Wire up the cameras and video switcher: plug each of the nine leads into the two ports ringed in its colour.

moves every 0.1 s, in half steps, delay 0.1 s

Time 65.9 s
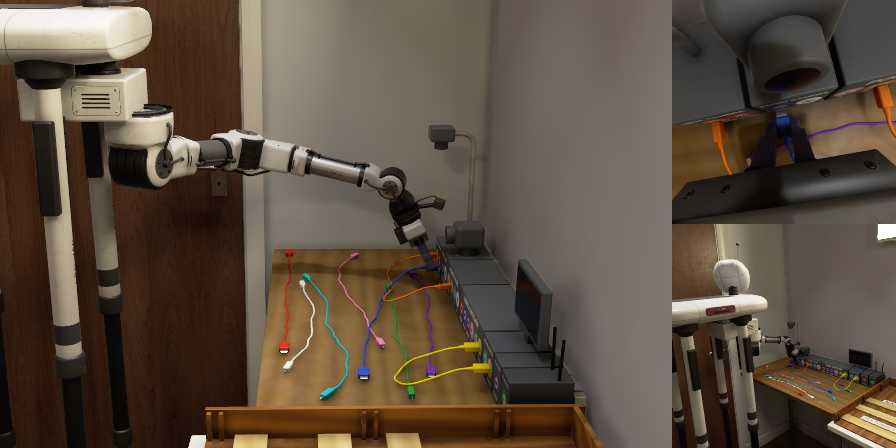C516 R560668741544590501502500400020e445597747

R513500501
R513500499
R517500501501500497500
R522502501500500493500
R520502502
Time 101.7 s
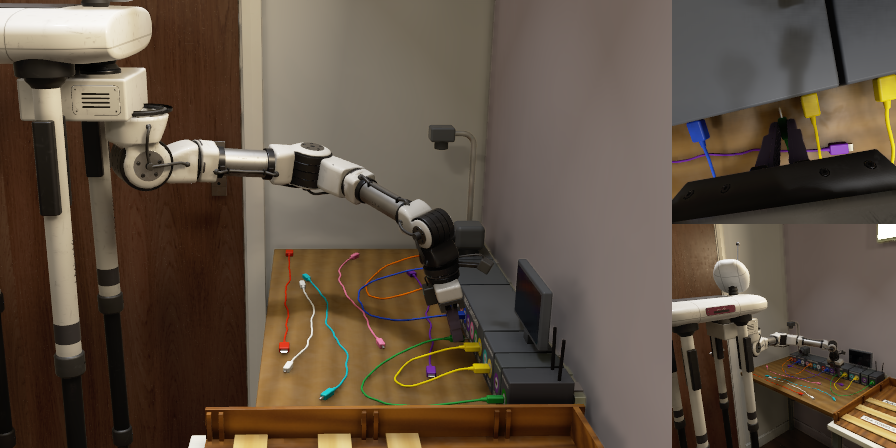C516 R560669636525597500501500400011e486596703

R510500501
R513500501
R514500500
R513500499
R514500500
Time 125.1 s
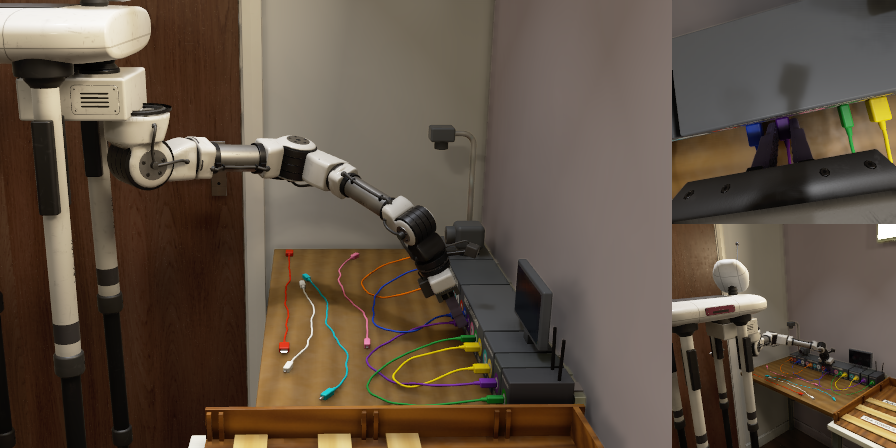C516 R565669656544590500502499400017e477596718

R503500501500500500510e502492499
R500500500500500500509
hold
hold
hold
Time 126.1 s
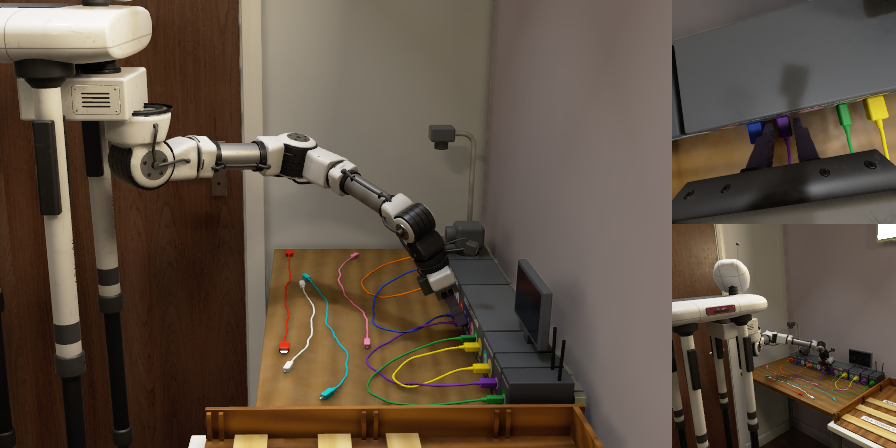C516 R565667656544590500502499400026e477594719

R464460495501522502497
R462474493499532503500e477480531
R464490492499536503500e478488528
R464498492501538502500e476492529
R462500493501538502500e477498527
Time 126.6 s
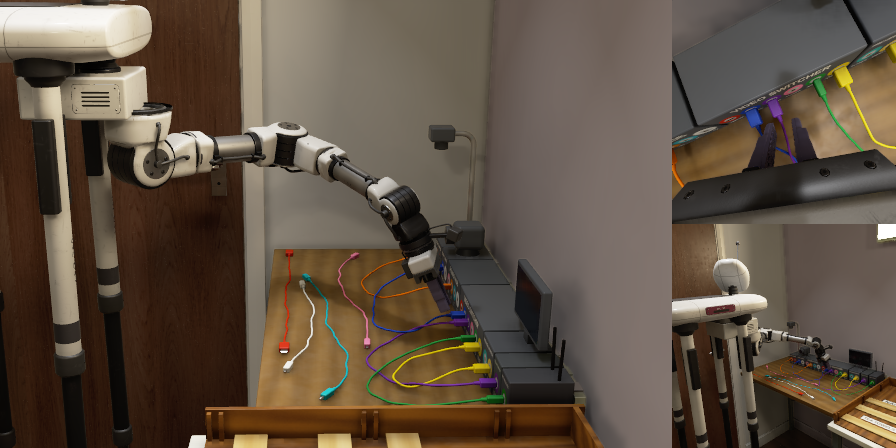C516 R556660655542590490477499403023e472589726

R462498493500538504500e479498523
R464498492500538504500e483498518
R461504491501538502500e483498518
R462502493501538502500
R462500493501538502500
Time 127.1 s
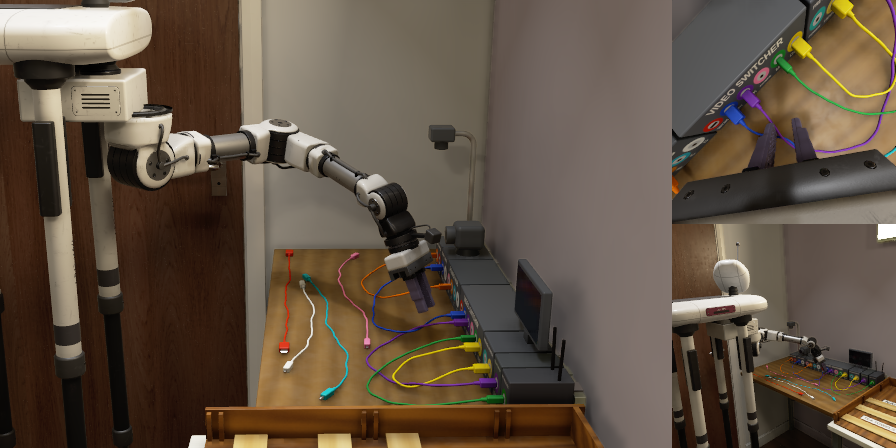C516 R545660653534591477445500416023e467588732

R462498493501538502500
R462502493501538502500
R462502493502538503500
R462504493502538503500e491498508
R462504493503538501500
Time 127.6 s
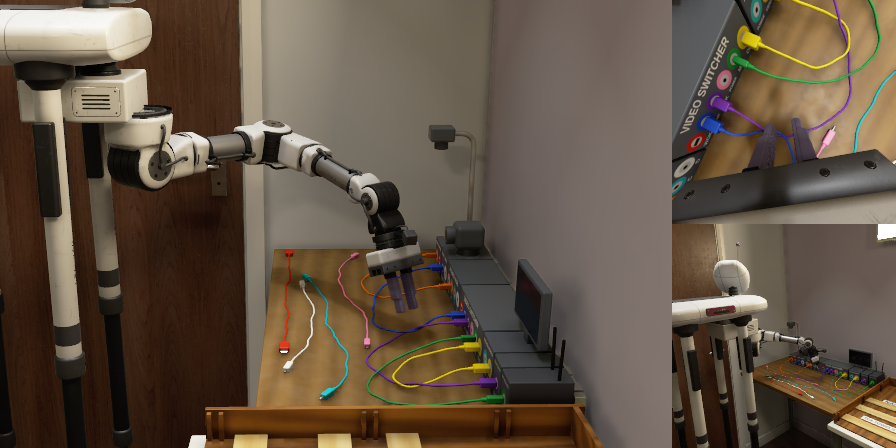C516 R535660651523592469420499440023e462589736

R462506496503538501500
R462510496503538501500
R462510496501538502500
R461512494501536502500
R461514494503536501500e497506502
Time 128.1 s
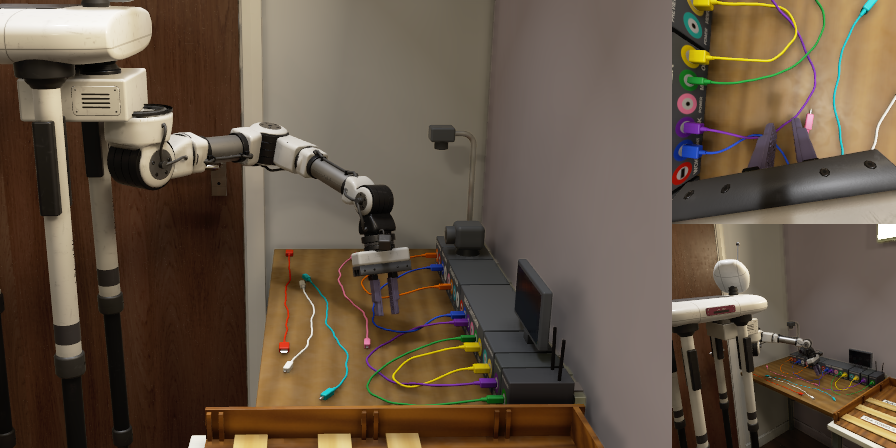C516 R525662650510593464404500472023e460591738

R462518496503538501500e498504501
R467518497503534501500
R475516497501526502500
R485510498500514500500
R493504500500506500500
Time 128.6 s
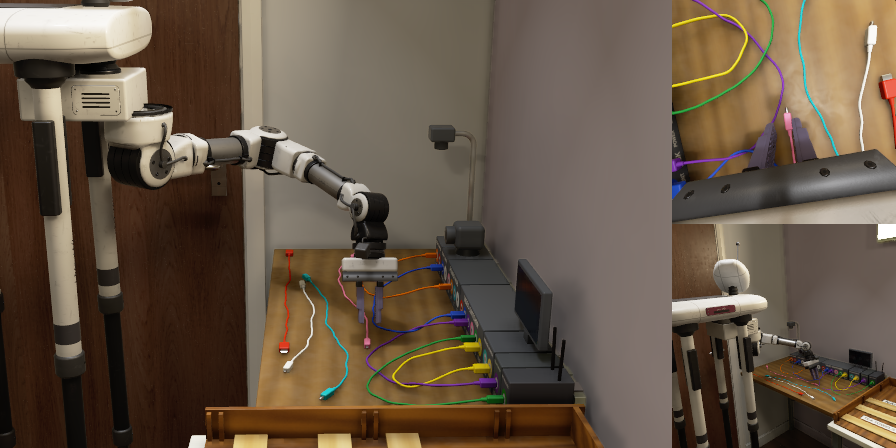C516 R517666649500593464400500500023e460593738

hold
hold
R503500501
hold
hold
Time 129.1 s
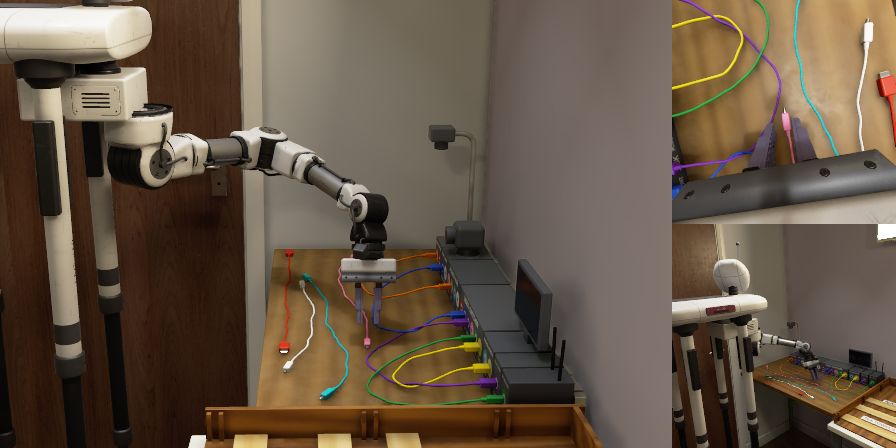C516 R517666649499593464400500501023e459594738

hold
R499514498500504500500
R500530496502506499500
R500544496500506500500
R501548497500506500500e508520490
R500540500
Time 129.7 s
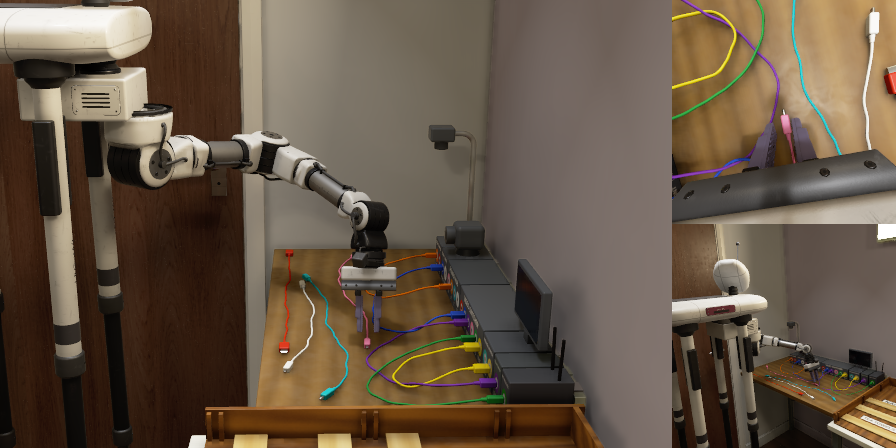C516 R516672648498594465400500505023e460597737

R500528500
R500514500
hold
hold
R500506500500500500477
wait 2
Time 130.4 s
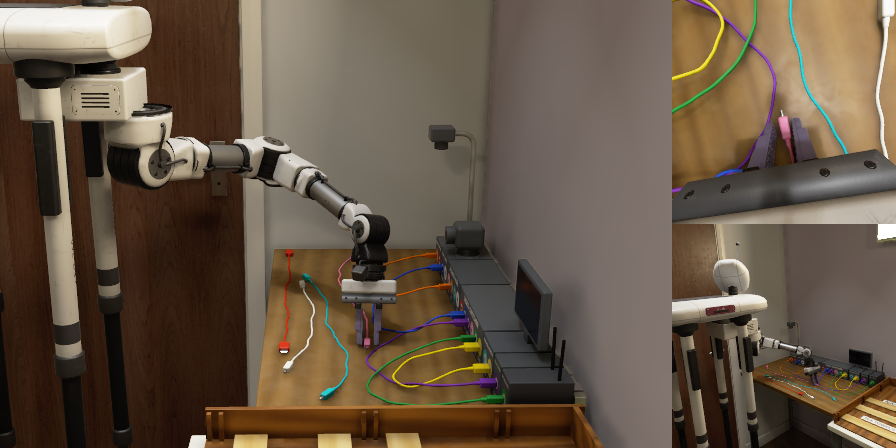C516 R516677648498593465400500506023e461599736

hold
R503506501
hold
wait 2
R503488501
R502468499500498500500
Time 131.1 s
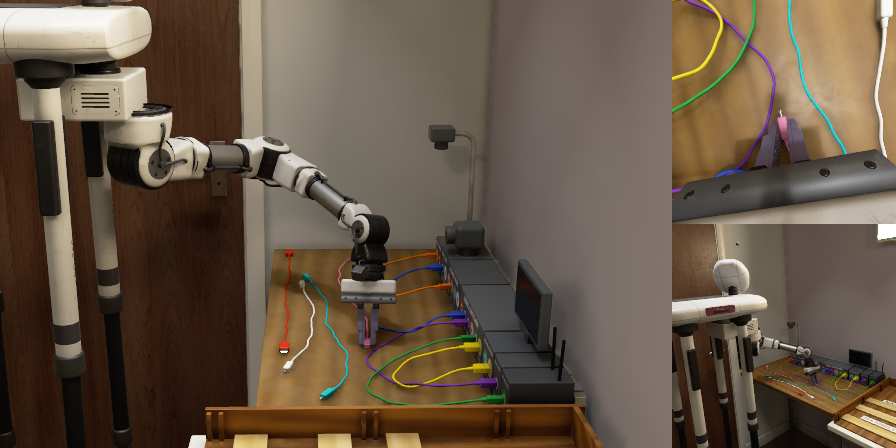C516 R516677648498593465400500506012e461600736

R500440493500490500500
R503426486500482500500e504454502
R510440486500474500500
R518462487500466500500
R527478490500462500500
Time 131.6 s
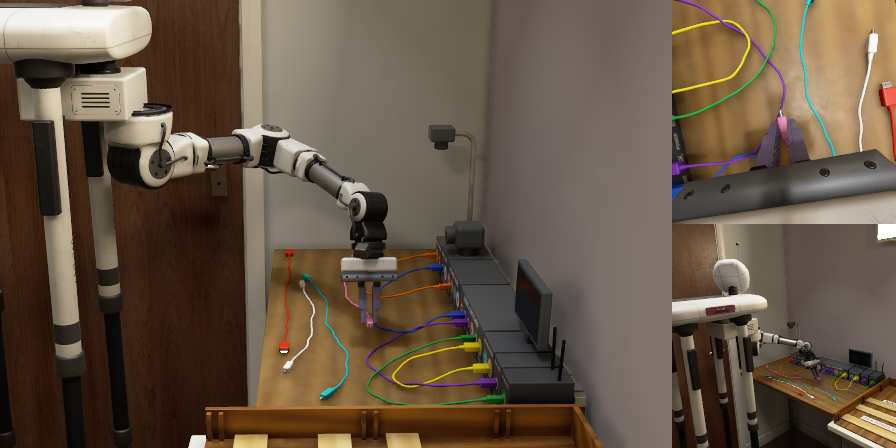C516 R517664646502594465400500494012e461592737

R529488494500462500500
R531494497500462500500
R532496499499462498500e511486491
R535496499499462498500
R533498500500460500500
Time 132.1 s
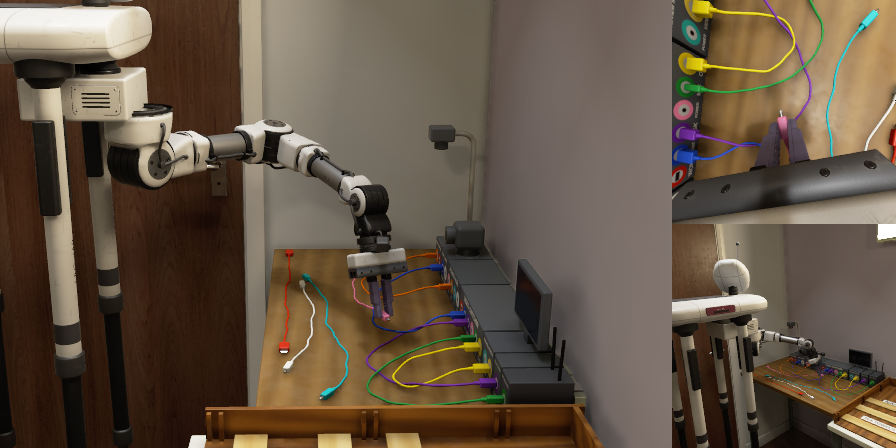C516 R525661644514594468408500460012e463588735

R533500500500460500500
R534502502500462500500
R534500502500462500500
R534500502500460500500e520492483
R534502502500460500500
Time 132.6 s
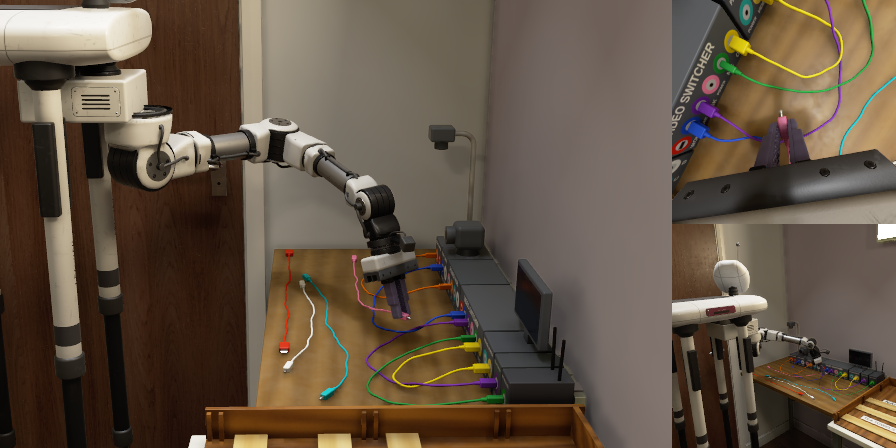C516 R534660645524594475428500430013e467588732

R533502503500462500500
R532502501500462500500
R532502501501462497500
R533502503501460497500e520498476
R533504503500460500500e522496472
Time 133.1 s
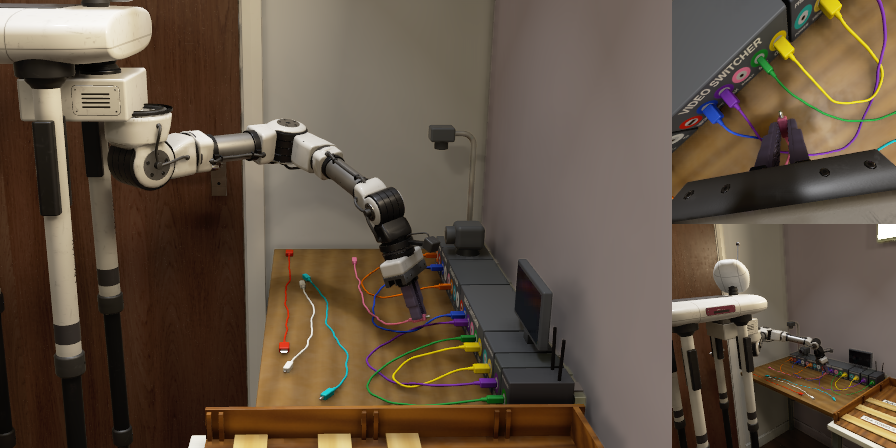C516 R543661645532594485457500410012e472587726

R533504503500462500500
R534508502500462500500
R540516503500464500500
R544526503500468500500
R542532502500478500500
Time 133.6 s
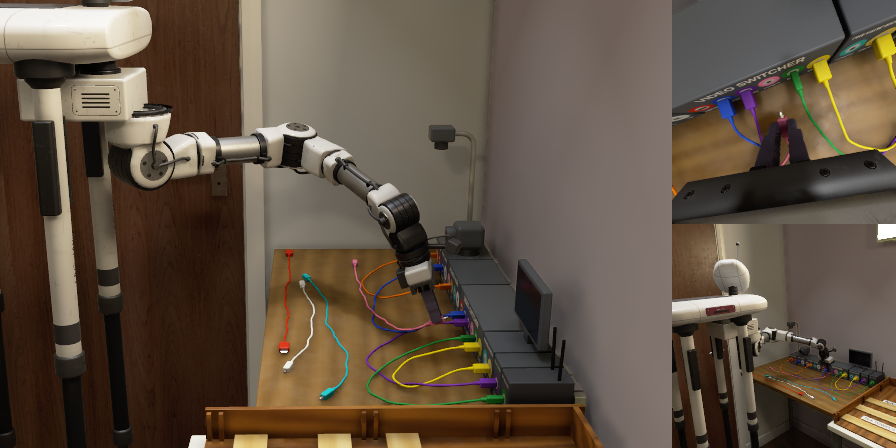C516 R552663646535594497491500400012e478589718

R532528501499490498500e516516473
R520518502e509508485
R510506501e502500496
R503502501500500500500
hold
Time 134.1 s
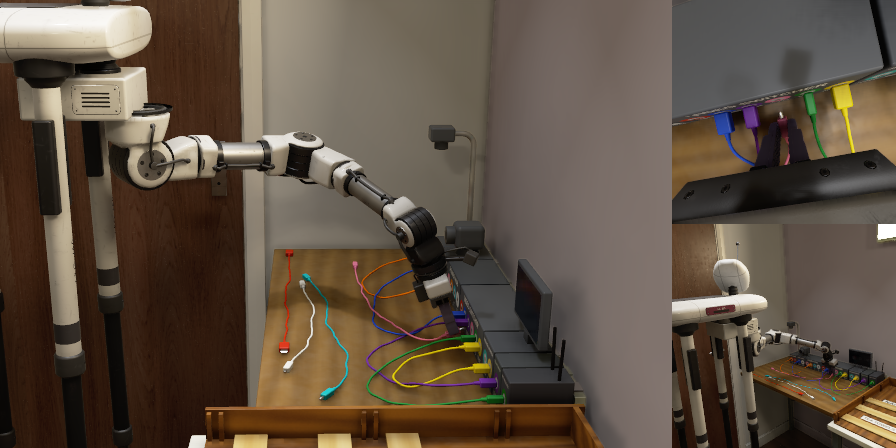C516 R560669646535594500502500400012e481592713

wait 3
R500500500
hold
hold
R501500502500500512500
R503498501499498524500
R502498499500498533500
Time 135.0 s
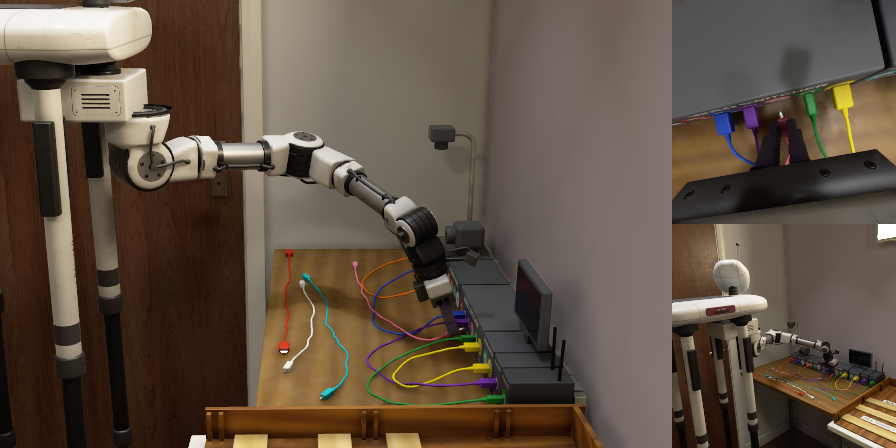C516 R560669646533595501501500400012e482592712

R502496499499500536500
R502496499498500534500
R500496500499500529500
R500498500499500517500
R500498500
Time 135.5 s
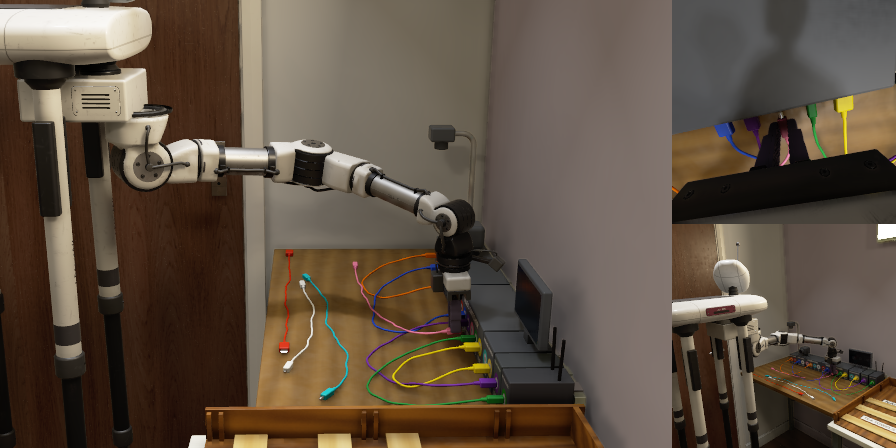C516 R560668646503600500502500400012e487594700

hold
hold
hold
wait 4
R504502500
R512502500
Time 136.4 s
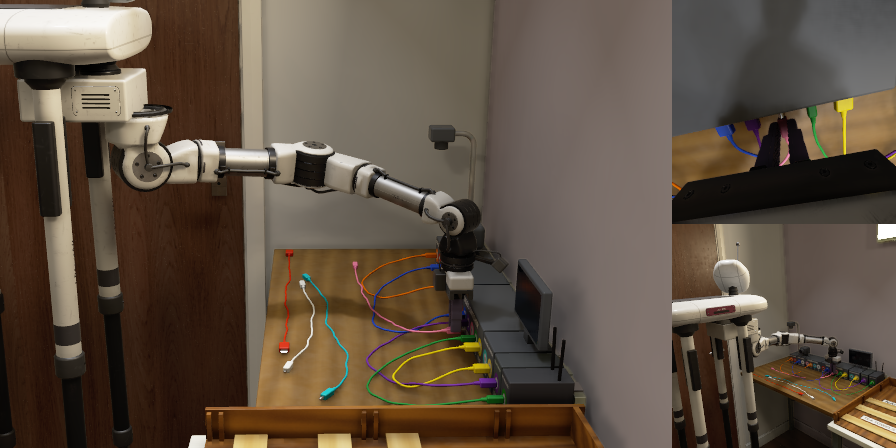C516 R560668646501600500502500400012e487595699

R513502499502502499500
R512500500e504494488
R511500503e502494492
R513498501e504498488
R512500500e504502488
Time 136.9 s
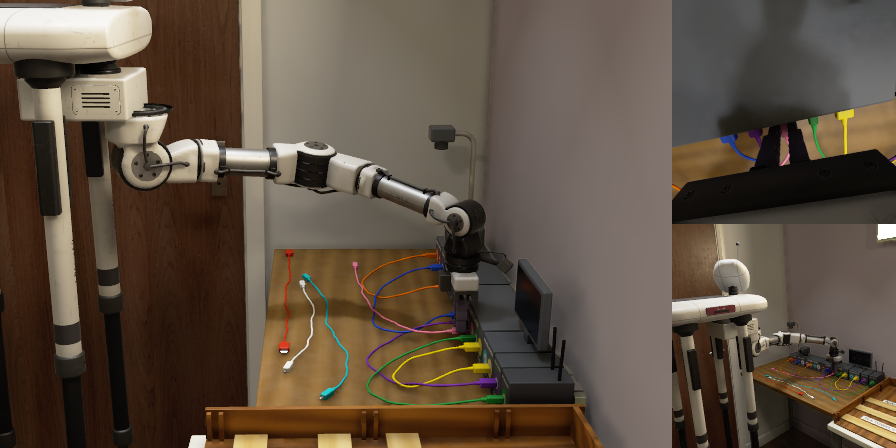C516 R563668646501600501501501400012e488594696

R514500500499500498500e502500492
R519502500500500496500
R524504501500500493500
R520504502
hold
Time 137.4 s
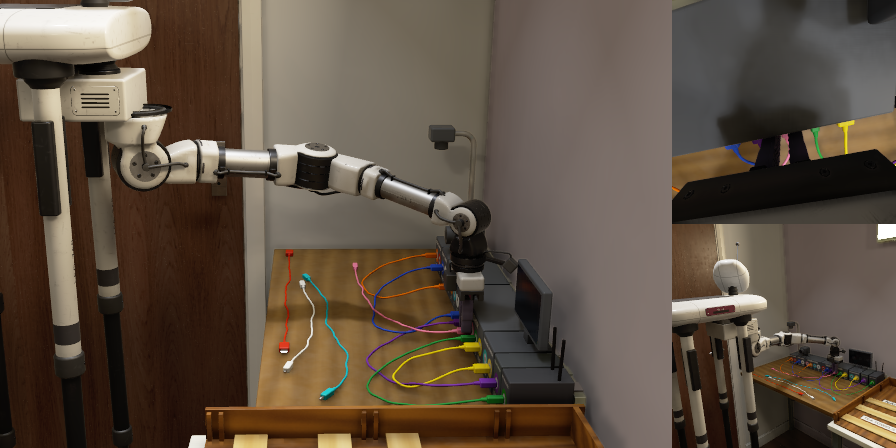C516 R566668646501600501501501400012e489595693

R514504500
hold
hold
R507502500500500496500
R503500501499500498510
R500500500500500500508
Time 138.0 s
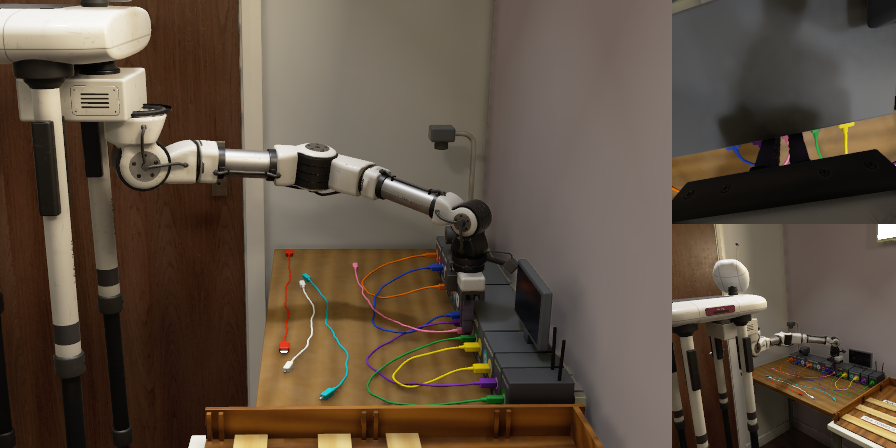C516 R566668646501600501501501400012e489595693

hold
hold
hold
hold
R500496500
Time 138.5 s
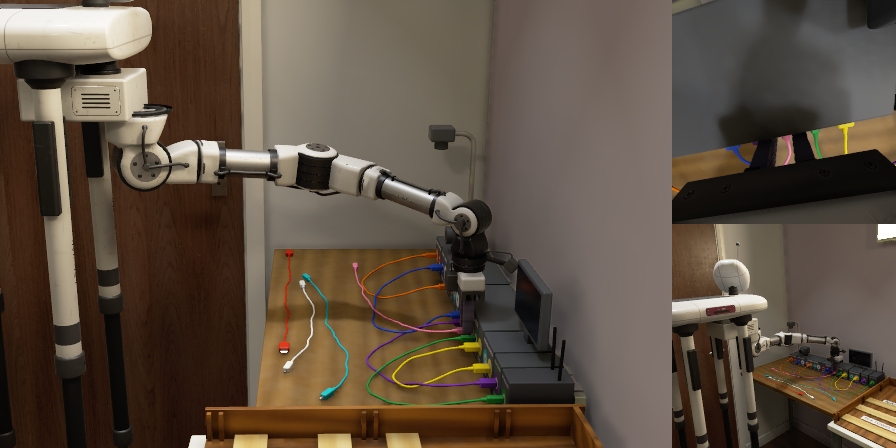C516 R566668646501600501501501400020e489595693

R498482501
R494466506500498500500
R483460529501490497500
R472464557500478493504e472470579
R465480583499470491500e459474597
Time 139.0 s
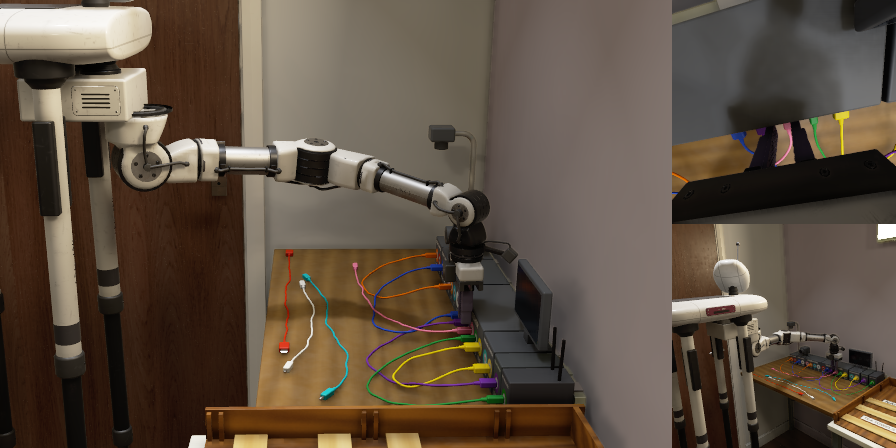C516 R564663648502600501504501400020e488592698

R459496597502466492500e448486598
R457502600502464492500e445486593
R455506601504462491500
R457502605504462491500
R457500605504462491500
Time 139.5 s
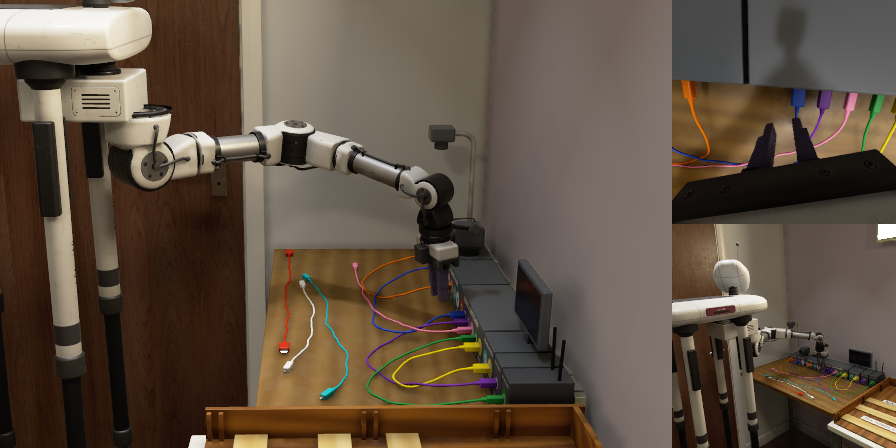C516 R554660673511599504535500406024e475587723

R455500606505462492500e437488565
R454500604506464491500e436480556
R454500604506464491500e438480551
R454502604507462493500
R455496606508462495500
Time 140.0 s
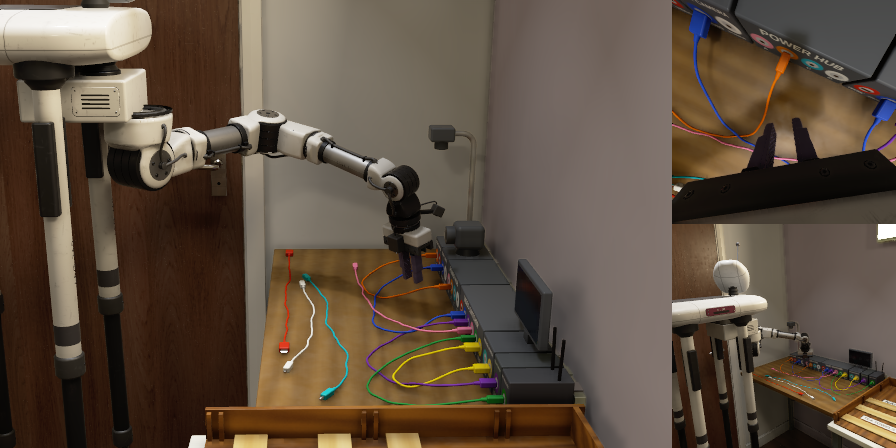C516 R543661701516598513564500424024e458584740

R453500605508462495500e444492535
R454500604510464494500e442484532
R454502604510464494500e444488528
R453504605510462496500e447494524
R453506605510462496500e452498521
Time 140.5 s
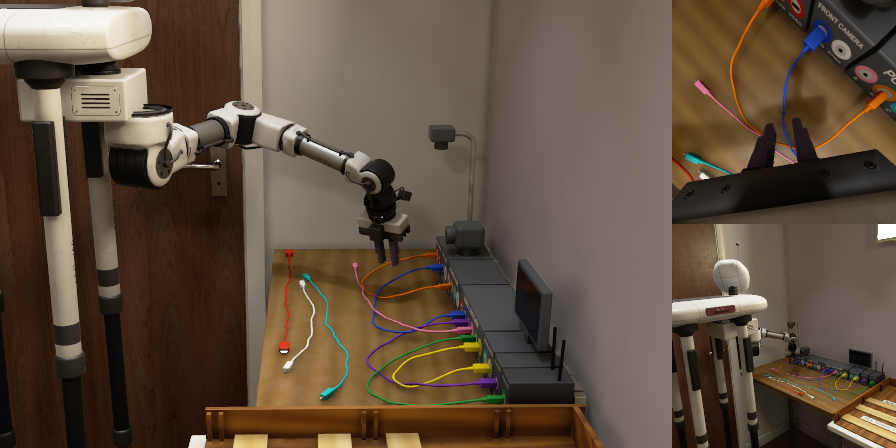C516 R531660729516595527587500450024e442581750

R453512605510462496500e457502518
R453514602512464497500e462504514
R453520598511466498500e467504511
R458520590509468499500e476504508
R468516570507476500500
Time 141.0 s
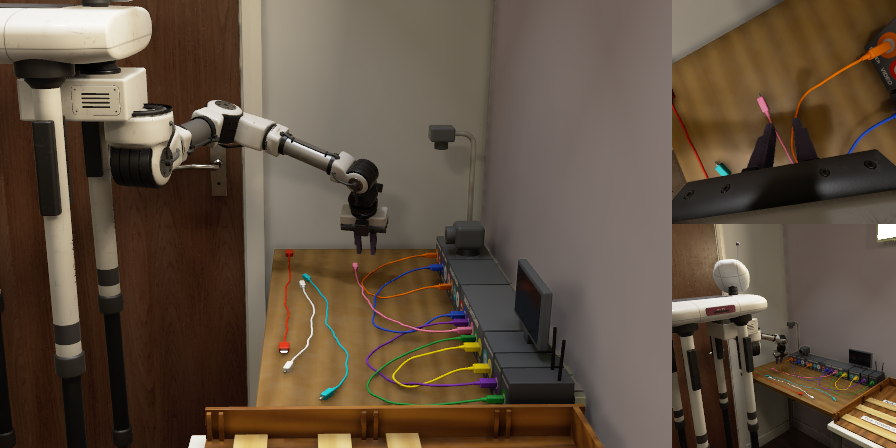C516 R519664757507592539598500482024e431581754

R480510543506484499500
R489506521
R495502508
hold
hold
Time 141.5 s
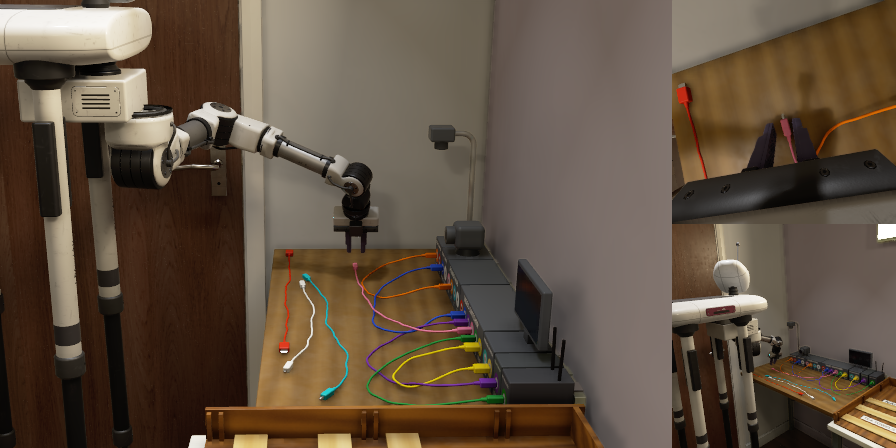C516 R514666768503590543600500495024e428583755

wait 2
R501512497501506502503
R498528497501512502500
R498544497500512500500
R499548498500508500500
R500542500e506516501
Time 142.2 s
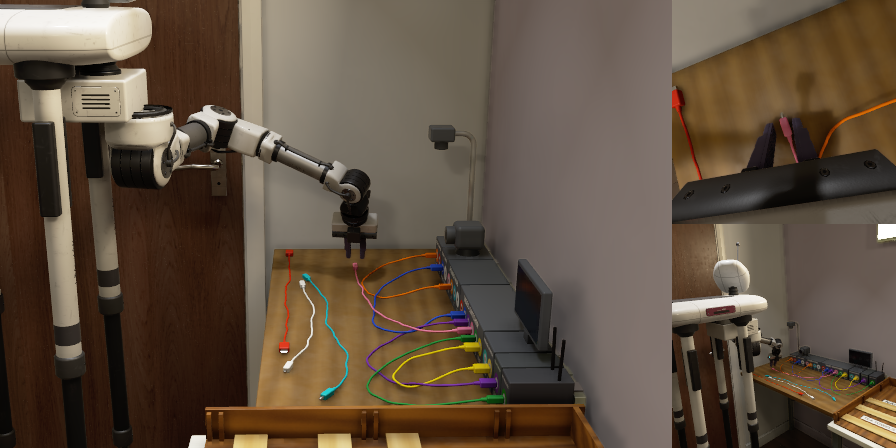C516 R514671767505590544599500488027e428585755

R500530500500502500500
R500514500
hold
R500504500498500501473
hold
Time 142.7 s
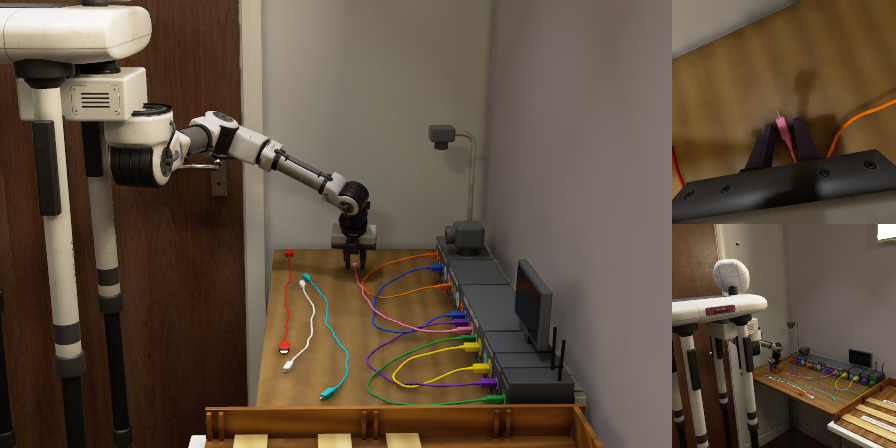C516 R514677767506590544599500486027e429588755

hold
hold
R498504501500500500500
R496504500
hold
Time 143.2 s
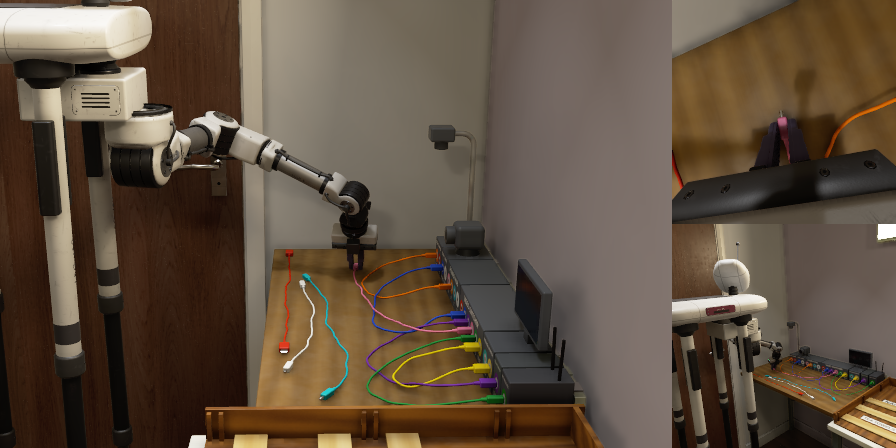C516 R515677767506590543599500486012e429588755

hold
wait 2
R498488501
R496470498498502501500
R494448480500510500500
R489442460500520500500
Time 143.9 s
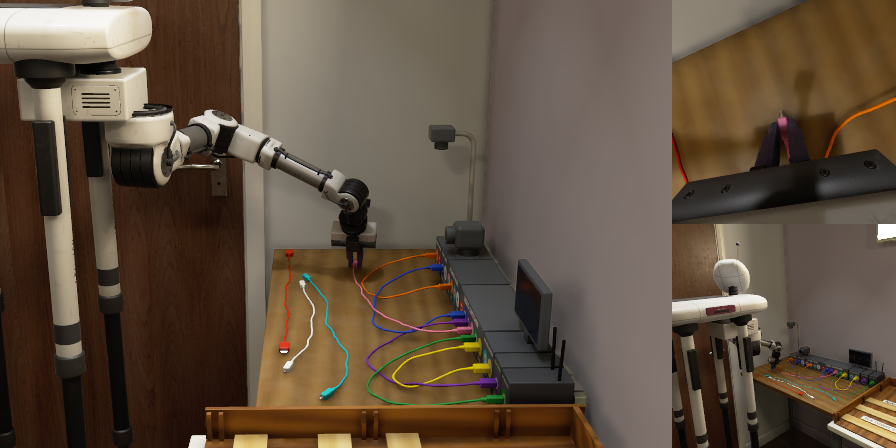C516 R514675767506590543599500486012e427587755

R483454442500530500500e468460506
R480472435500534500500e472466504
R483482431500536500500e473470503
R491484433498538501500
R498486437498538501500
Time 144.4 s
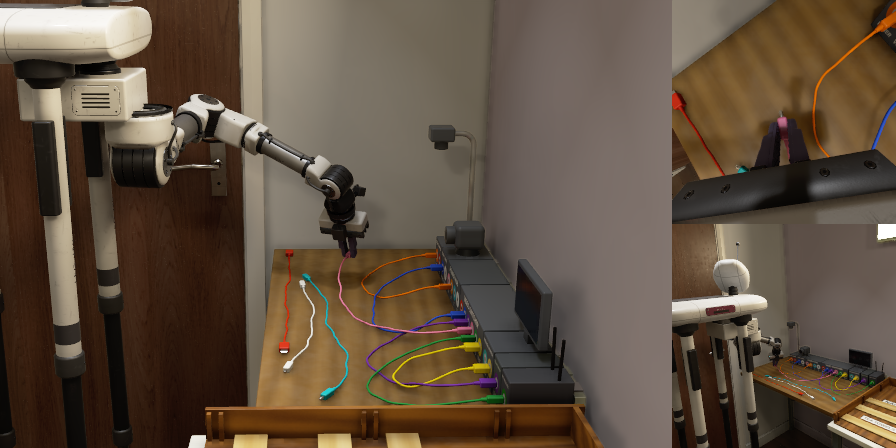C516 R510665754516590541593500464012e420577757

R505488440500536500500
R515490445500536500500e503484498
R526490451500538500500
R537492458500538500500
R547494461500536500500
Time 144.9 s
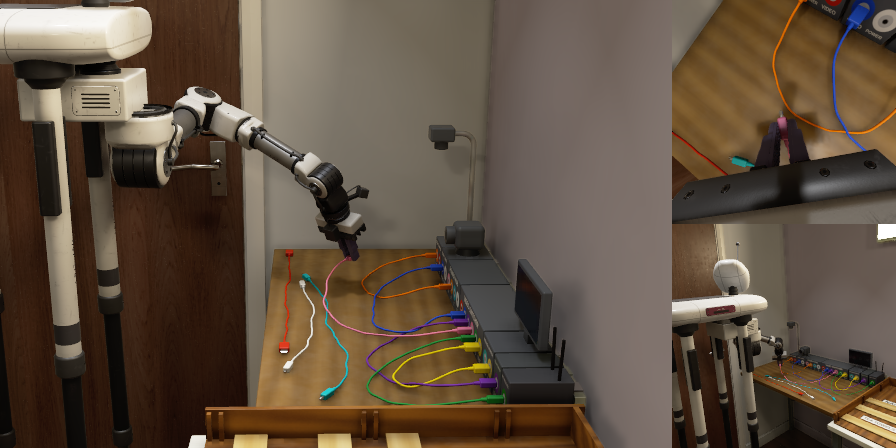C516 R512661737530590532573500431012e419574756

R557498467500536500500
R566498470500538500500e541502491
R571500474500538500500e545502488
R572500476500536500500e548508486
R573502473499536498500e544510487
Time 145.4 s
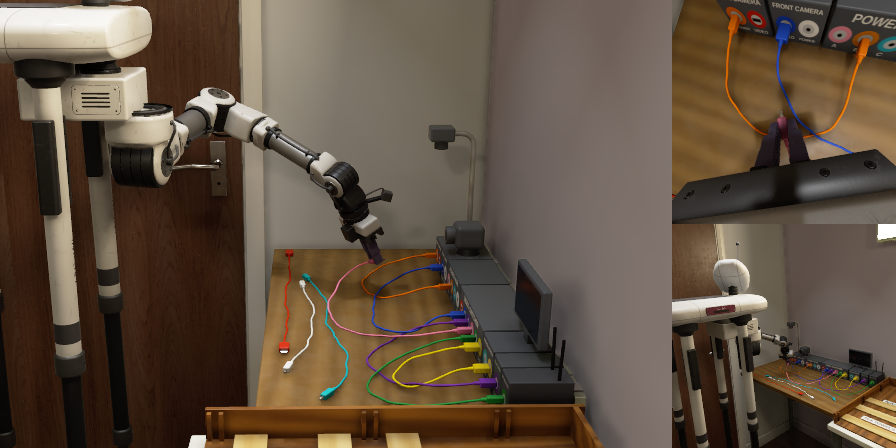C516 R527660728538590520545500411012e429574754

R573502473499538498500
R573504473500538500500
R573508473500536500500
R569520478500530500500
R563532484502522499500e547532477
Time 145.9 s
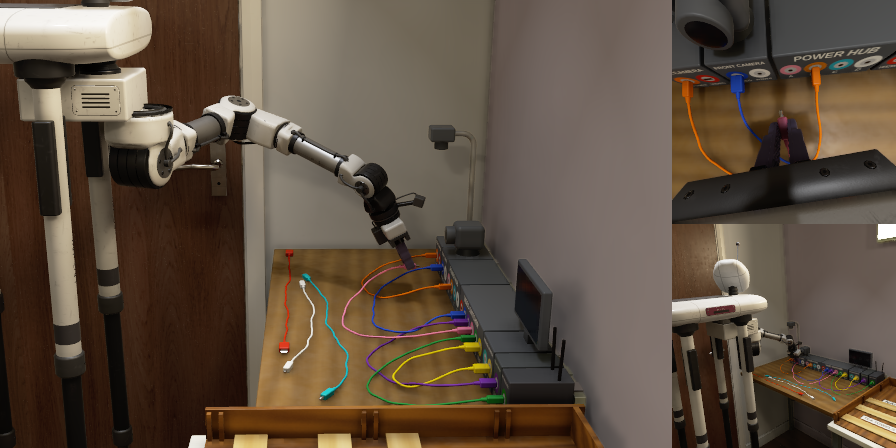C516 R547661721543590506513500401012e442579750

R549534491502514499500e541528479
R532528499e528524485
R519516500e514514492
R510506501e507506496
Re503502498
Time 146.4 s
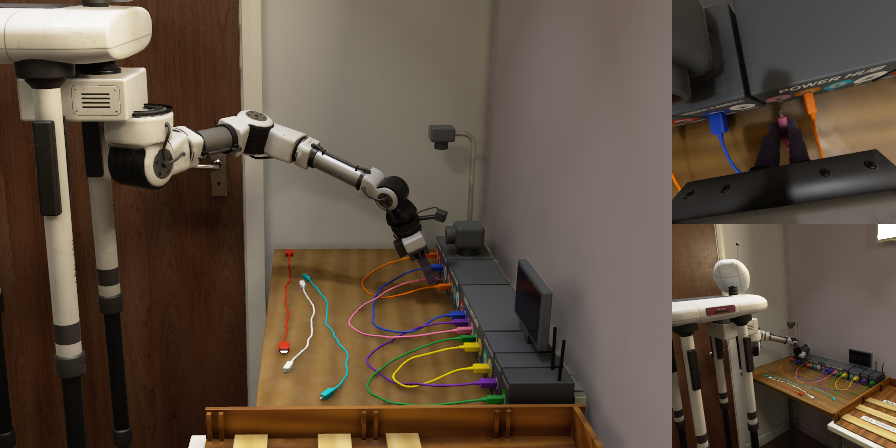C516 R558669718543590501502500400012e451586745

hold
hold
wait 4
R507500500
R512500500499500498500
R513500499
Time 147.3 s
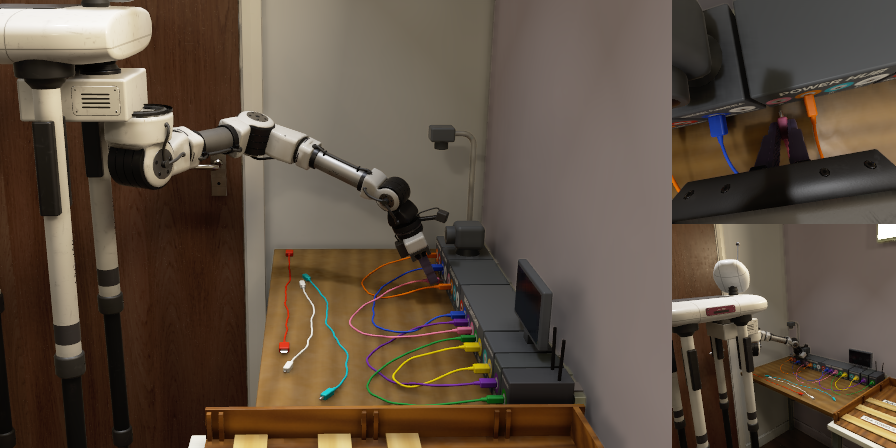C516 R559669718543590501502501400012e452586744

R513500501
R513500501
R512500500
R512500500
R513500501
